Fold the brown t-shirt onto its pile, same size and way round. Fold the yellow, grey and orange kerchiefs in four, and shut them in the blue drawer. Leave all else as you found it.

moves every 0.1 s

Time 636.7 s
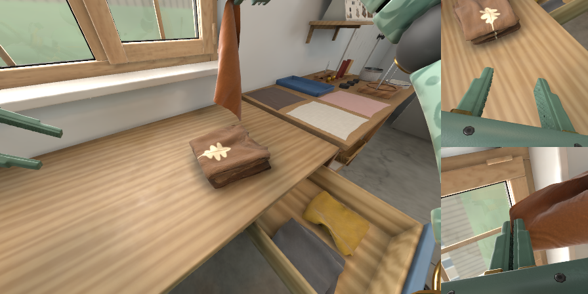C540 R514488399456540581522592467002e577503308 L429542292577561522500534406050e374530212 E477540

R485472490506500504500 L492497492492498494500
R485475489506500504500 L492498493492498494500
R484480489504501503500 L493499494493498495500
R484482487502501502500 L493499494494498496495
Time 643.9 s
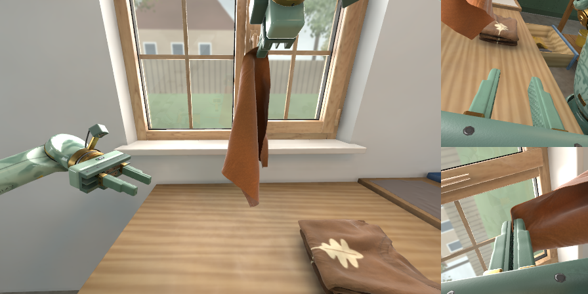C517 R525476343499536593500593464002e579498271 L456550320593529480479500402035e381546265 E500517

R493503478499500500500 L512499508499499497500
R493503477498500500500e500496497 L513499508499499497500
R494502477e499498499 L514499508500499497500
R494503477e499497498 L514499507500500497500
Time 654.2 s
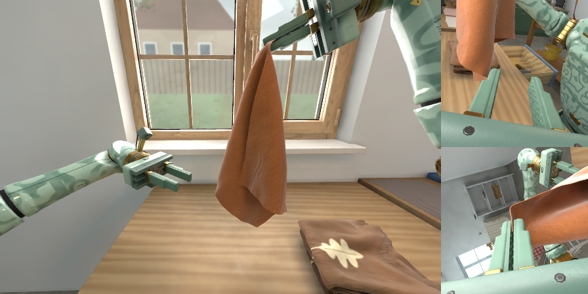C517 R521480324409541510540591495002e582520284 L479547320590512458457500410035e397551280 E500517

hold
hold
hold
hold
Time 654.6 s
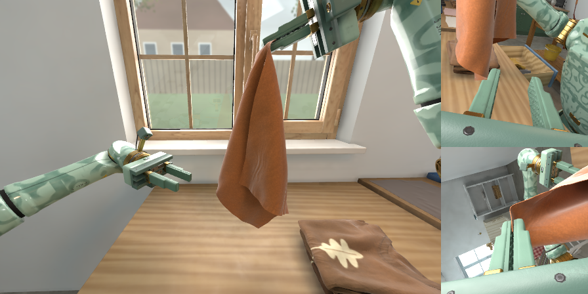C517 R521480324409541510540591495002e582520284 L479547320590512458457500410035e397551280 E500517

hold
hold
hold
hold
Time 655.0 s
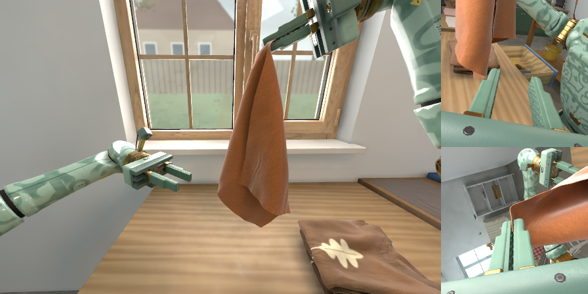C517 R522480324409541510540591495002e582520284 L479547320590512458457500410035e397551280 E500517

hold
hold
hold
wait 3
L501499498500498500500
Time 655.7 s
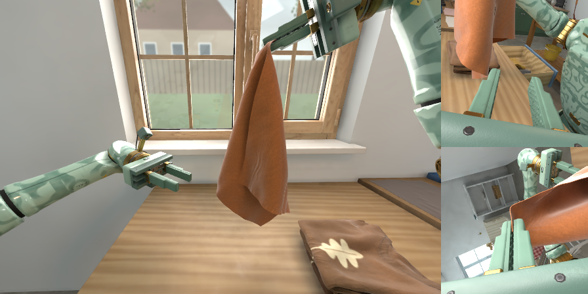C517 R521480324409541510540591495002e582520284 L479547320590512458457500410035e397551280 E500517

L501499496500496500500
L501499495500493500500e485499489
L501499493500491500500
L502498492500490499500
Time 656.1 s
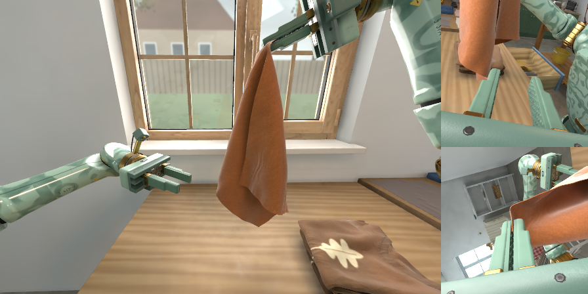C517 R521480324409541510540591495002e582520284 L480547319593512464464500407035e392551276 E500517

L502498491500488499500
L503498492500487500500
L503499492500487500500
L504499492500488500500
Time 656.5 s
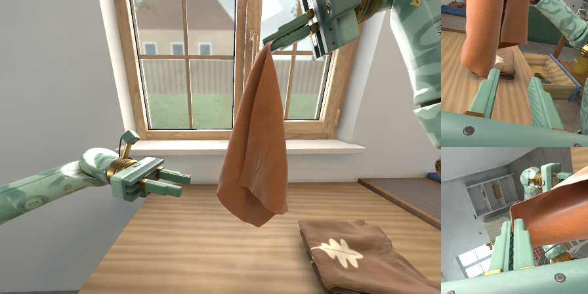C517 R521480324409541510540591495002e582520284 L481547315598512483483500401035e384552269 E500517

L504499493500488500500
L505498494500487500500
L505499494500487500500
L506500494500487500500
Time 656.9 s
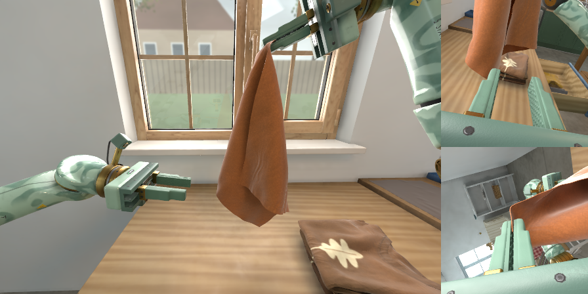C517 R522480324409541510540591495002e582520284 L483547312599512501501500400035e378551262 E500517

L508500495500487500500
L510499495500487501500
L511499495500488501500
L513499496500488500500
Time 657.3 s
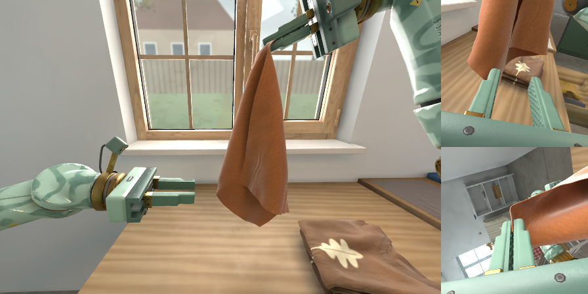C517 R521480324409541510540591495002e582520284 L487547311597512519520500402035e376548258 E500517

L514500496500487500500
L515500496500488500500
L512499497500490500500
L509499498500493500500
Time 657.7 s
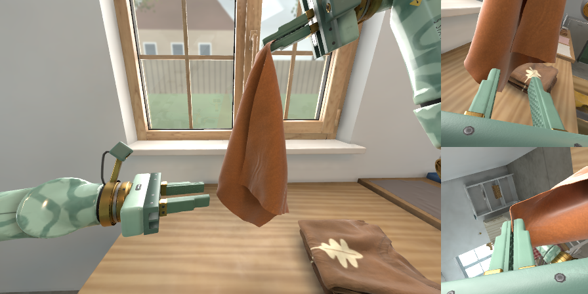C517 R521480324409541510540591495002e582520285 L493547309593512534534500406035e378534258 E500517

L505499499500494501500
L502500500
hold
L500500500
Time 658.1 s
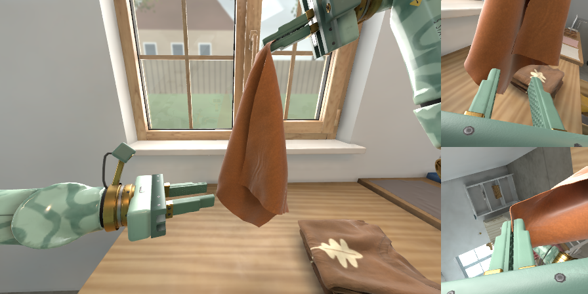C517 R521480324409541510540591495002e582520285 L494546309591512540540500408035e381525258 E500517

hold
hold
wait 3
L501499501500501500500
L503498502500502500500
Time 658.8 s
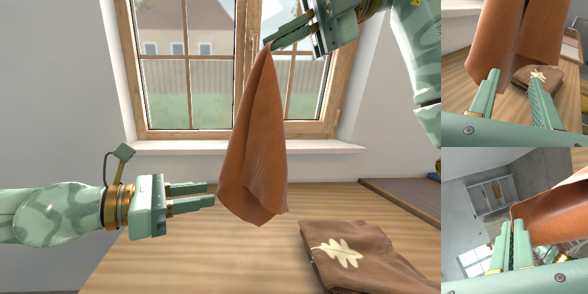C517 R521480324409541510540591495002e582520284 L495546309591512540540500408035e381526258 E500517

L505497503500503500500
L506497504500504500500
L508497506500505501500
L509497507500506501495
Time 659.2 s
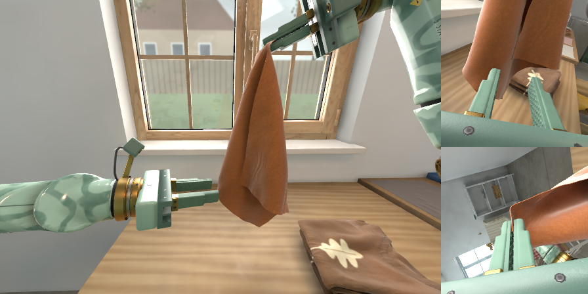C517 R521480324409541510540591495002e582520284 L497546312593513534535500406035e382530262 E500517

L510497506500506501500
L510498505500506500500
L511498504500505500500
L511499504500504500500
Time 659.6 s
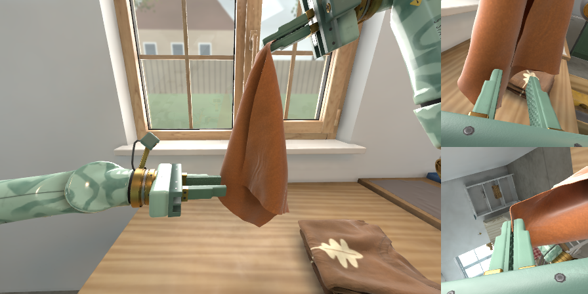C517 R521480324409541510540591495002e582520284 L501545315595514526527500404030e385537268 E500517

L511499504500504500500
L511500504500504500500
L511500503500503500500
L510500502500502500497
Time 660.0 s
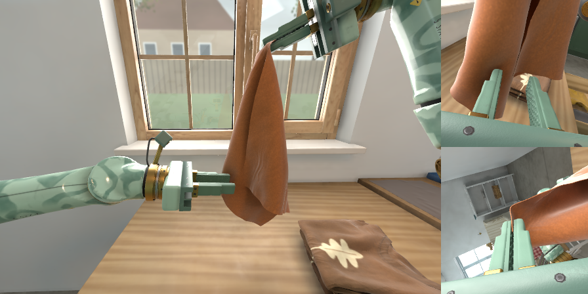C517 R521480324409541510540591495002e582520284 L506545316597515521521500402030e389540272 E500517

L508500500500502500497
L505501500
L502500500500501500500
hold
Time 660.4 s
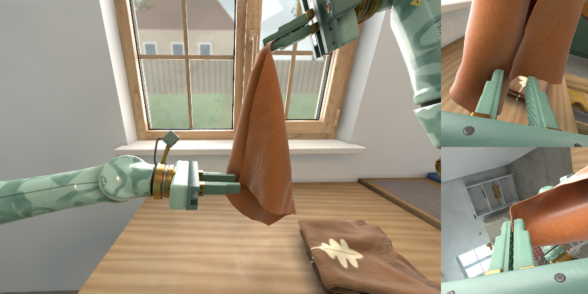C517 R521480324409541510540591495002e582520284 L508546317597515519519500402027e391541274 E500517

L500499499
hold
hold
hold
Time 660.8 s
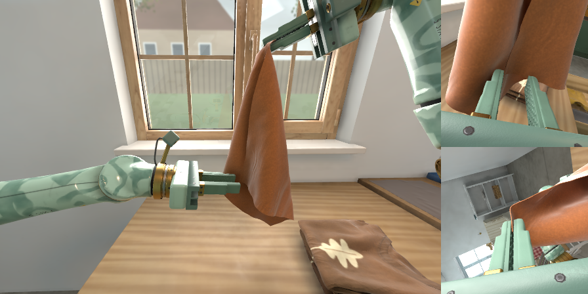C517 R521480324409541510540591495002e582520284 L509546317597515519519500402027e391541274 E500517

hold
hold
hold
hold
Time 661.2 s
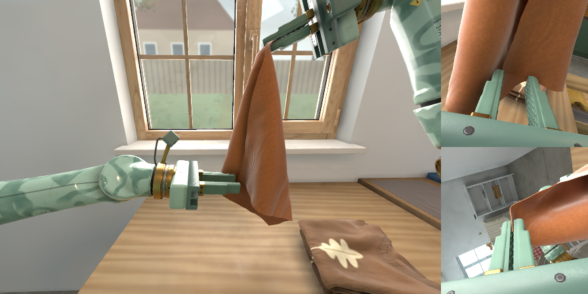C517 R521480324409541510540591495002e582520284 L509546317597515519519500402027e391541274 E500517

hold
hold
hold
hold
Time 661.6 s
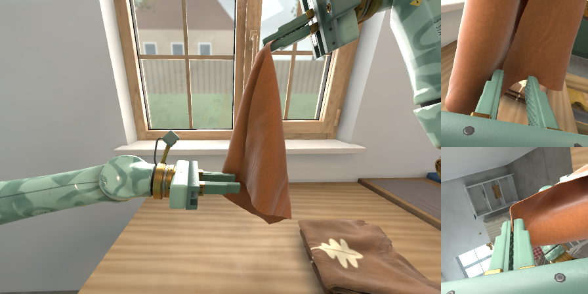C517 R521480324409541510540591495002e582520284 L509546317597515519519500402027e391541274 E500517

hold
hold
hold
hold
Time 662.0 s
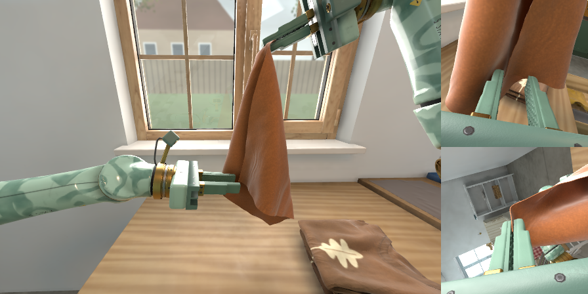C517 R521480324409541510540591495002e582520284 L509546317597515519519500402027e391541274 E500517

hold
hold
hold
R500499499502500499500 L497499498
R500499499504501499500 L494499497
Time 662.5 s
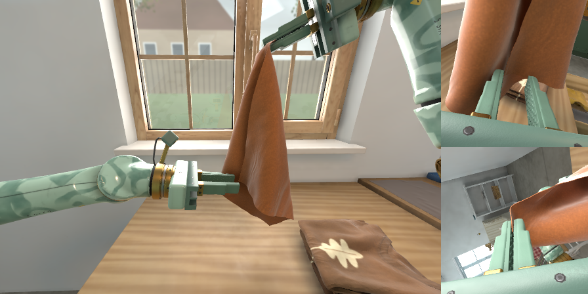C517 R522480324410541511541591497002e582520284 L508545317597515519519500402027e391541274 E500517

R500499499505503499500 L490499496
R501500499507505499500 L487499495
R501500499509505498500 L484499495
R500499499510506497500 L484499494
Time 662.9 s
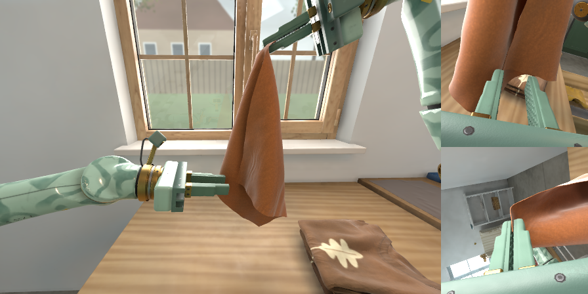C517 R522480324411541520543590502002e584521285 L503545315597515519519500402027e387543271 E500517

R500499499510506497500 L486499495
R501499499510506497500 L488499496
R501500499509506496500 L491499497
R501500498508506494500 L493499498500501501500
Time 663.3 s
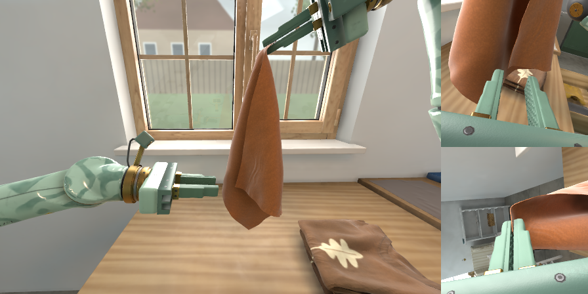C517 R522480324416542534548587511002e586523285 L498545314597515519519500402027e383544267 E500517

R500500498508506493500 L494499498
R500500498508506493500 L494500499500501500504
R500500498508506493500 L495500499500502500500
R500500498508506493500 L495500499
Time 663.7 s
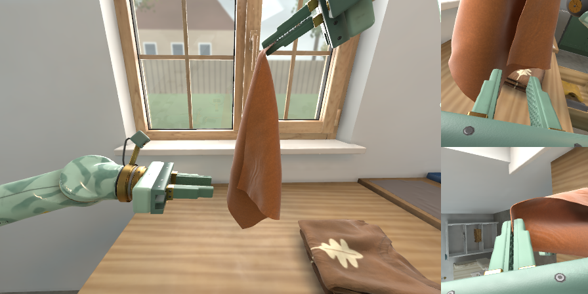C517 R522480324425546547559579516002e587521283 L495545313597515516517500401031e382546266 E500517

R501499498508506493500 L496500498
R500499498508506493500 L496500498500501500500
R500499499508507493500 L496500498
R500500499508507493500 L496500499500501499500
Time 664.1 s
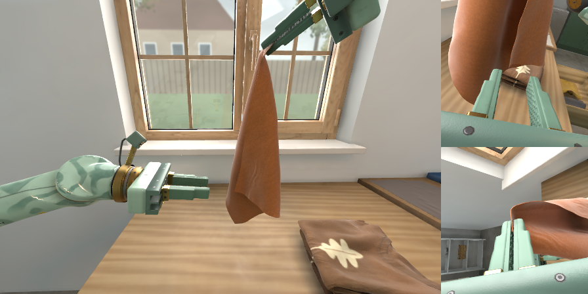C517 R522480324433547558567572518002e587519282 L493546313598516515516500401031e381547265 E500517

R500500498507506493500 L496499499501502499500
R500499498507506493500 L497500499
R500499498508506493500 L497500499500501500500
R500499498508506493500 L497500498500501500500
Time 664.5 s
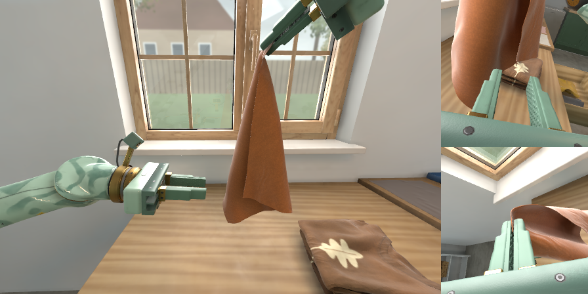C517 R522480323445546570576562519002e587517281 L492546313598515514514500401031e380549264 E500517

R500499498508506493500
R499499499508506493500 L498500499500501500503
R500498499508506493500 L498499499500502500500
R500499499507506493500 L498499499
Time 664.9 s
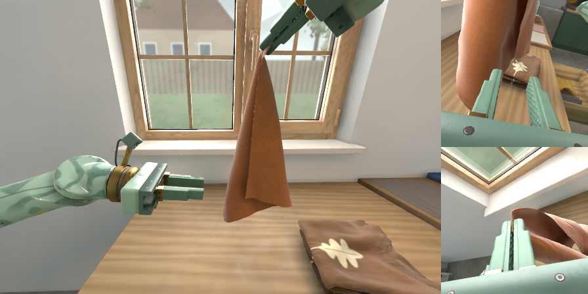C517 R522480323456543579584552518002e587515281 L491546313598515512512500401031e380550264 E500517

R500499499505506492500 L498499499
R500500498503507490500 L498499499500501500500
R500500498502507489500 L498499499
R500500498501506490500 L498500499
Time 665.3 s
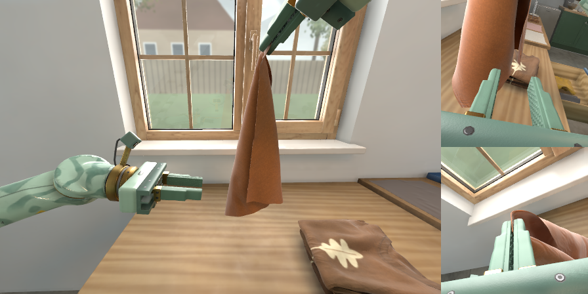C517 R522480323469544584591540513002e585511278 L490546312598515510511500401034e380550264 E500517

R500500499501506490500 L498500499
R500500499501506490500 L498499499500501500500
R501499498501506489500
R501499498501507489500 L499499499500501500500
